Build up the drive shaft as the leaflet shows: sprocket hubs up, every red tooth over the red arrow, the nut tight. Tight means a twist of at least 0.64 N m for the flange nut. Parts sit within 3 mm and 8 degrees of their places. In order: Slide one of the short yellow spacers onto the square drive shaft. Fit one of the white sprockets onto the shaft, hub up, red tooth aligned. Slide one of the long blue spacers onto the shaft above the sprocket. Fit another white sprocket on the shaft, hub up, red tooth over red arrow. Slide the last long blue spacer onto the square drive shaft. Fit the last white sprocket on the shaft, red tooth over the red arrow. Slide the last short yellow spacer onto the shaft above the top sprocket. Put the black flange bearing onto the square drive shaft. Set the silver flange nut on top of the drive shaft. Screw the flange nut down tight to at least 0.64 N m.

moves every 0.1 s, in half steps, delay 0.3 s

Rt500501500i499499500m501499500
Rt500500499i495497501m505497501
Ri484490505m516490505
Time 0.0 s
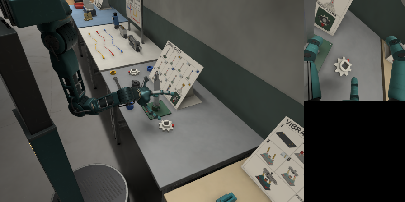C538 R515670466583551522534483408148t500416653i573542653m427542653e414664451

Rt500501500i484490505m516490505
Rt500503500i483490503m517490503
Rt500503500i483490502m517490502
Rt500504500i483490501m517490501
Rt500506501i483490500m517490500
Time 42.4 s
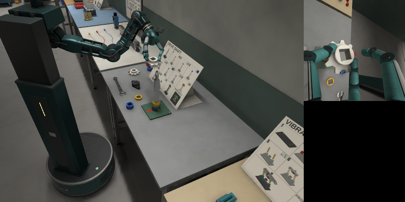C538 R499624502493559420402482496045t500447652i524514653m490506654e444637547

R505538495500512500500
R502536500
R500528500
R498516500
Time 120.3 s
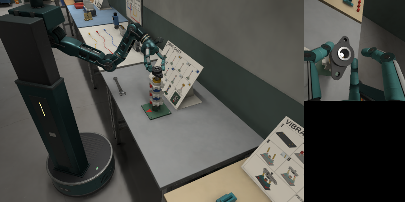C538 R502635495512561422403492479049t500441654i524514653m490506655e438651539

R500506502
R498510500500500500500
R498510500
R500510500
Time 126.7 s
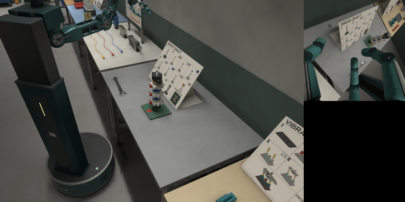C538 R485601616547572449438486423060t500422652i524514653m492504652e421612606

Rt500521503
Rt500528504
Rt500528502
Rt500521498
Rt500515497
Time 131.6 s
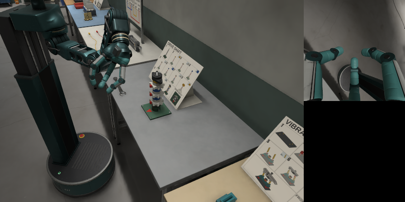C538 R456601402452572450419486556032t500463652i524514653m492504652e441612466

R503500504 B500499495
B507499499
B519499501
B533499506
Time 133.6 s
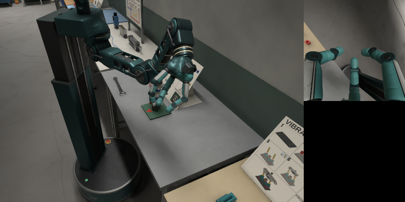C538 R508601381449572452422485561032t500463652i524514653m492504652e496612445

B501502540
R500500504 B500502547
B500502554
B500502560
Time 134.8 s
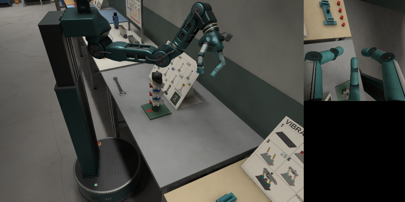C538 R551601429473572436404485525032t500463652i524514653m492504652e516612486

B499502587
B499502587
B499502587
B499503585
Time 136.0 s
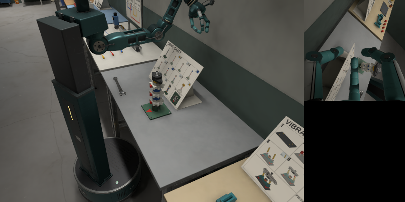C538 R569601545524572435414485452032t500463652i524514653m492504652e506612559

B500503544
B500503537
B500503531
R501500497 B500503524
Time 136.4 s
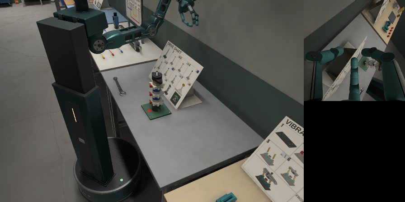C538 R561601571535572440423486438032t500463652i524514653m492504652e496612574

B500503517
R501500497 B500503509
hold
hold
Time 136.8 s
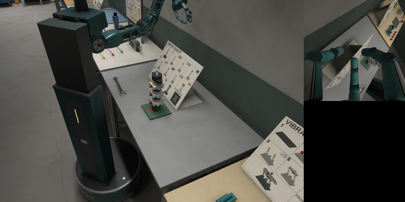C538 R554601584541572444429486431032t500463652i524514653m492504652e489612581

hold
hold
hold
R500510506 B500500500
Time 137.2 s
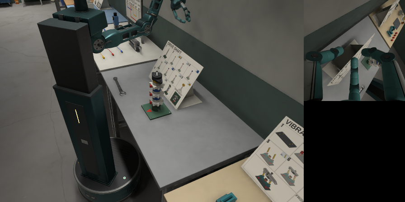C538 R553601586542572444430486430032t500463652i524514653m492504652e488612582

R502522514499500498500
R505544526499502496500
R509564537498502494500
R507584546498502492500
R506594550498500492500
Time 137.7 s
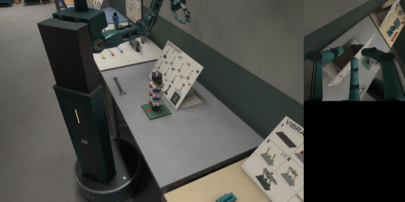C538 R553603587542572444430486430032t500463652i524514653m492504652e488613583

R504600549497500490500
R501602548497500490500
R496604545497500490500
R495604541498500492500
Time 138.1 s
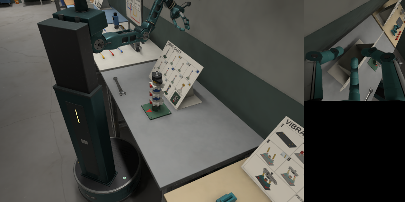C538 R555619596544569443429488431032t500463652i524514653m492504652e484626586

R494606535498498492500
R495608526496498493500
R495610512
R498610499498498499500
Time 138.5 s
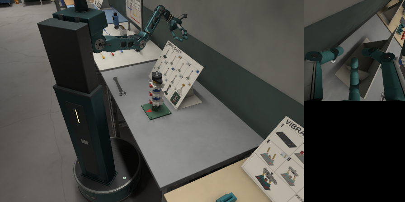C538 R555641606548565441428491431032t500463652i524514653m492504652e478640588

R502608485498496501500
R507604473499498502500
R512594471498498509500
R517580478500498513500
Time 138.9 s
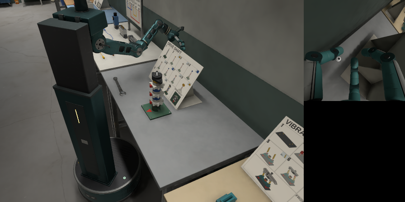C538 R554664609551562440428492431032t500463652i524514653m492504652e472653585

R515556487501498512500
R509536495501498510500
R504516499
hold
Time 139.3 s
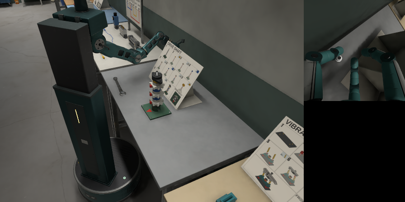C538 R556682604550563440430488430032t500463652i524514653m492504652e472661579

hold
hold
hold
R500508500
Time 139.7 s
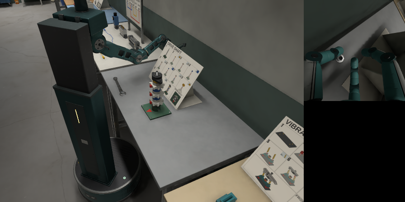C538 R557689603547566441431484429032t500463652i524514653m492504652e473660579

R500520500
R500538500
R500548500500502500500
R500552500
R500544500
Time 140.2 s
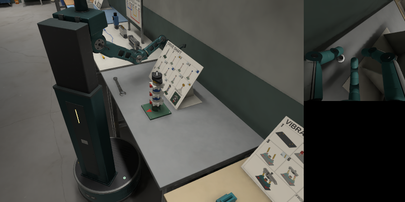C538 R558691603546566440431484429032t500463652i524514653m492504652e473660579

R498534501
R498524501
R500512500
hold
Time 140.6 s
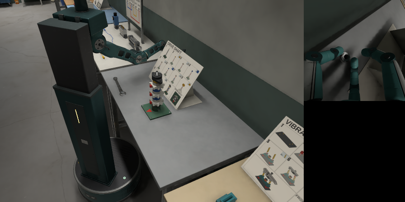C538 R558701603546566440431484430032t500463652i524514653m492504652e472661578

hold
Rt500513501
Rt500512501
hold
Rt500504500
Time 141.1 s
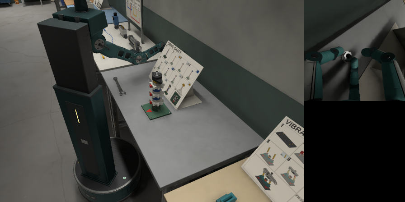C538 R557704603546566440431484430032t500463652i524514653m492504652e472661578

Rm502499500
hold
Rm503498499
Rm504498498
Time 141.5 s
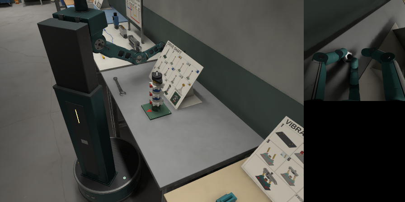C538 R558704603546566440431484430026t500472654i524514653m492505653e472661578

Rm504498497
hold
hold
R500490500
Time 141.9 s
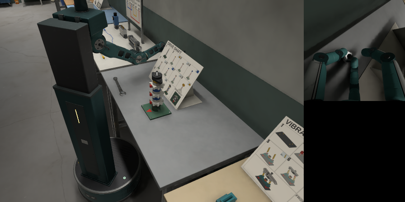C538 R557703603546566440431484430026t500472654i524514653m492504653e472661578

R500478500
R500458500
R497444503500498500500
R475436516500490500500
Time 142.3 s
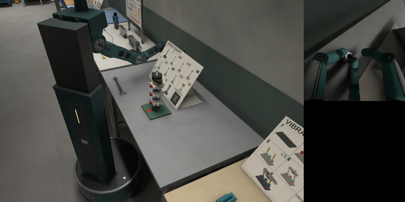C538 R557704603546566440431484430025t500472654i524514653m493504652e472661578

R450440527500482500500
R430448537498480501500
R419454543498480501500
R415458544500480500500
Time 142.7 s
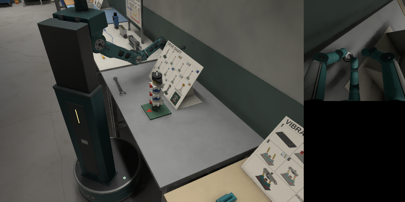C538 R556693604548566442433484428025t500472654i524514653m493504652e471662578

R412462540500480500500
R411462536500480500500
R410462535498480501500
R410462535498480501500
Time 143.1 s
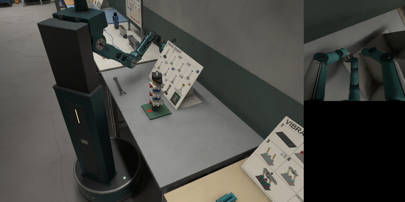C538 R540683613556566450445484418025t500472654i524514653m493504652e462669579

R411464532500480500500
R420468527500482500500
R433474522498484501500
R454480513498490501500
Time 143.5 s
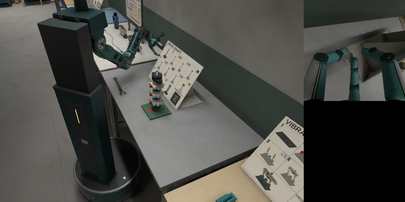C538 R524676620562566458456484411025t500472654i524514653m493504652e452673582

R471488508501494502500
hold
R496498501
R500500500
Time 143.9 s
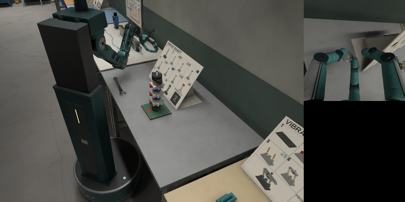C538 R507669625568565466469484406025t500472654i524514653m493504652e445674584

hold
hold
R500494500e500494500
R500482500e500484500
R500470500e500470500
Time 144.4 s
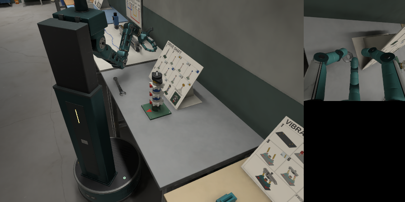C538 R505668626568566467470484406025t500472654i524514653m493504652e444674584

R500458500e500460500
R500450500e501454502
R500448500e501452504
R500450500e501454502
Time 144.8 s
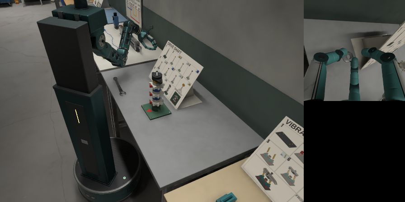C538 R505664626568566467470484406025t500472654i524514653m493504652e444670585

R500454500e500456500
R500456500e500458500
R500460500e499460498
R500458500e499460498
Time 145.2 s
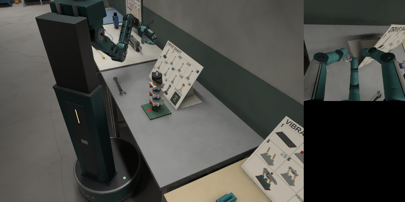C538 R505654626568566467470484406025t500472654i524514653m493504652e444660585

R500458500e500458500
R500460500e499460498
R500458500e500458500
R500458500e500458500
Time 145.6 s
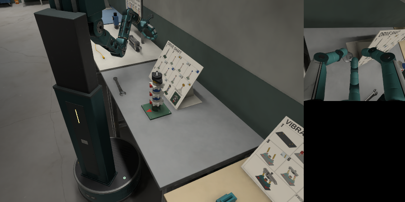C538 R505644626568566467470484406025t500472654i524514653m493504652e444652585

R500456500e500458500
R500460500e499460498
R500458500e499460498
R500460500e499460498
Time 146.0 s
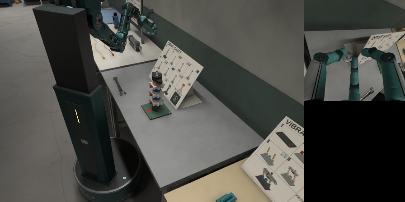C538 R505636626568566467470484406025t500472654i524514653m493504652e444643585

R500466500e498462494
R500478500e498472492
hold
hold
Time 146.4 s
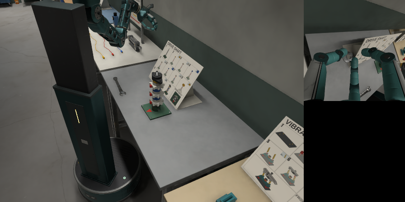C538 R505627626568566467470484406025t500472654i524514653m493504652e444634585

hold
hold
hold
R499498498 B500500499
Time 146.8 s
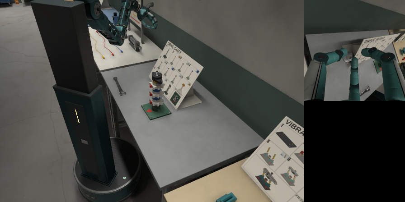C538 R505625626568566467470484406025t500472654i524514653m493504652e444630584

B500500489
B500500472
R504500499 B500500454
B500500443
R505500496 B500500441
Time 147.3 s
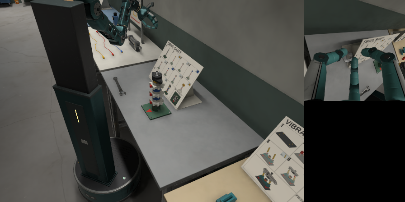C538 R507625624567566466468484406025t500472654i524514653m493504652e445630584

B500500448
B500500463
R495498503 B500500482
B496500496
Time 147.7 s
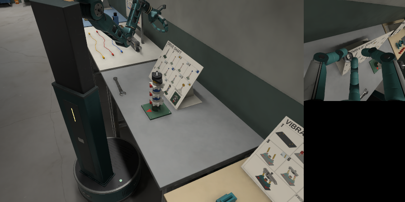C538 R523625610562566457455484412025t500472654i524514653m493504652e456630579

R496498505 B487500502
B475500502
B465500502
B456500502
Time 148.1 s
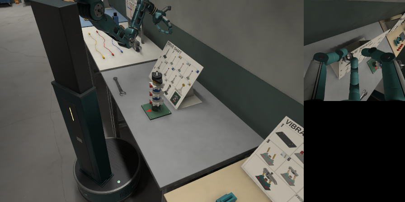C538 R530625602558566453449484415025t500472654i524514653m493504652e460630575

B448500502
B440500502
B435500502
B432500501
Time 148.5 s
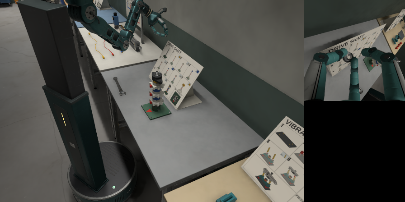C538 R520625589558566453449484415025t500472654i524514653m493504652e453630565

B431500501
B430500500
B431500500
B435500500
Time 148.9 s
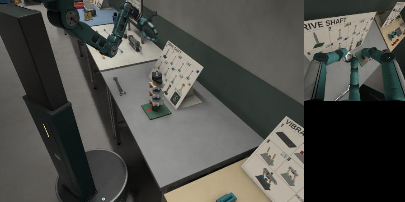C538 R504625567559566453450484415025t500472654i524514653m493504652e437630543

B440500501
B447500501
B455500500
B464500500
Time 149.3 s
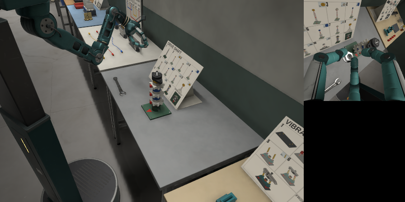C538 R488624543559566453450484415025t500472654i524514653m493504652e421630519

B473500500
B484500500
hold
hold
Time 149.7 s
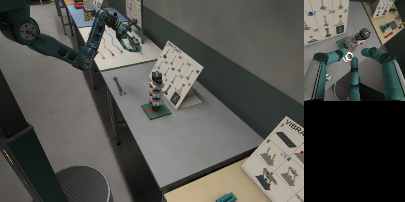C538 R477624528559566453450485415025t500472654i524514653m493504652e410630503

hold
hold
hold
hold
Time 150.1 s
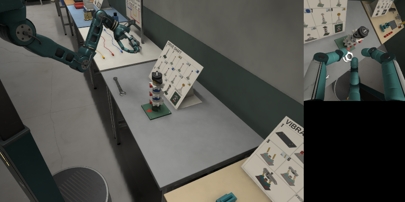C538 R476624527559566453450484415025t500472654i524514653m493504652e407630500

hold
hold
hold
R508500493500502500500
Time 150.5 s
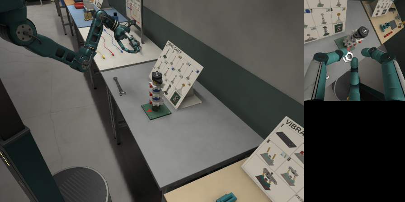C538 R476624526559566453450484415025t500472654i524514653m493504652e407630500

R518500483500504500500
R533500468500508500500
R548500455500510500500
R563500440500514500500
